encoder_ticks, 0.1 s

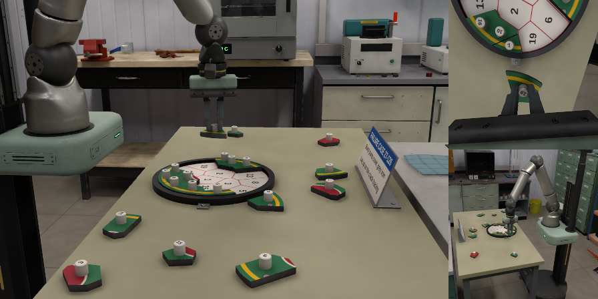R joints 15 20 27 130 -16 33 -77, 413 57 83, 0 1 -100, -98 -19 0, 16. Torso joints 513. Base. Camera 599 -1070 354, -14 95 -28, 99 14 -2
2223,2278,2353,3526,1864,2420,1170,16,513,0,0,2048

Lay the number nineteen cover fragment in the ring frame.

2209,2271,2326,3531,1882,2415,1251,0,513,0,0,2048
